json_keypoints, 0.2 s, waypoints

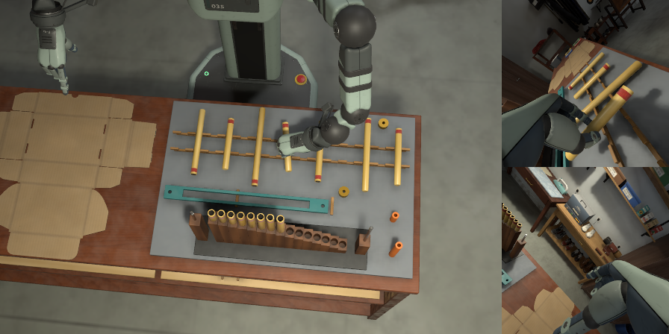R 488 -279 534, 0 0 -100, 100 0 0, 60, tips 13 -11 103, 13 88 104, 5 37 63, -9 34 56. L 452 173 74, -3 -10 -99, -14 99 -10, 5, tips 13 -28 104, 13 -54 105, 6 -37 56, -8 -34 51. Base. Camera 1064 211 1664, -33 -8 -94, -10 99 -5
{"right": {"points": [487.8, -279.3, 654.3, 447.5, -279.1, 534.4, 527.8, -279.1, 534.3], "thumb": [12.7, -10.6, 103.2], "index": [12.8, 87.6, 104.3], "middle": [5.1, 37.0, 62.5], "ring": [-8.6, 33.6, 55.9]}, "left": {"points": [455.9, 185.1, 193.8, 450.4, 185.1, 73.3, 453.9, 160.9, 75.6], "thumb": [12.6, -28.2, 104.2], "index": [12.8, -53.5, 105.2], "middle": [5.5, -37.1, 56.4], "ring": [-8.1, -33.7, 50.7]}, "base": [0.0, 0.0, 0.000]}

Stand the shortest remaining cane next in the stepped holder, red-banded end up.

{"right": {"points": [489.0, -277.6, 654.2, 448.6, -277.6, 534.3, 528.6, -277.6, 534.1], "thumb": [12.5, -10.3, 103.3], "index": [12.7, 89.0, 104.2], "middle": [5.1, 36.9, 62.4], "ring": [-8.6, 33.6, 55.8]}, "left": {"points": [475.5, 205.3, 207.4, 466.6, 184.2, 89.2, 473.3, 165.9, 93.6], "thumb": [13.3, -36.9, 101.6], "index": [13.9, -45.4, 103.1], "middle": [5.5, -37.0, 55.2], "ring": [-8.1, -33.7, 49.6]}, "base": [-0.1, 0.3, 0.000]}
